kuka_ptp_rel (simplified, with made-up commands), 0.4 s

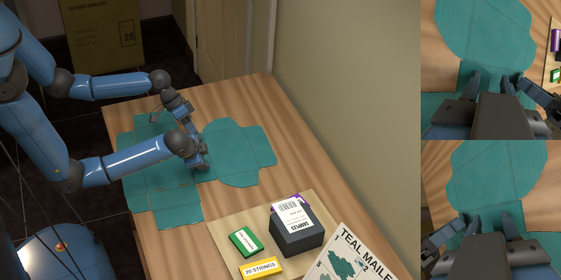R joints 4 7 93 22 -70 11, 591 -172 49, 49 32 -81, -17 -88 -45, 46. L joints -20 21 73 21 -65 11, 612 -58 49, 33 -48 -81, -16 -88 45, 46. Torso joints 710. Base. Camera 105 -1341 1331, 29 66 -69, 91 -42 -2

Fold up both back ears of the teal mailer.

R: PTP_REL {A1 0.82, A2 1.00, A3 -5.73, A4 4.05, A5 3.81, A6 -2.76}
R: GRIP(45.6)
L: PTP_REL {A1 0.57, A2 1.31, A3 -6.67, A4 4.48, A5 4.99, A6 -2.96}
L: GRIP(45.9)
SET_base({forward -0.6, left 0.1, turn_left 0.00})
